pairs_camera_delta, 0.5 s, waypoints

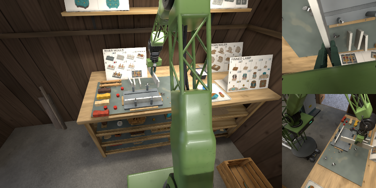R 99 -161 967, 0 74 67, -97 16 -17, 11. Base. Camera 1534, 0 -74 -67

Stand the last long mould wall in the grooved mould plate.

position x=-54 y=+30 z=-35 rotation rx=-0.3 ry=-33.7 rz=-30.6 grip=-11
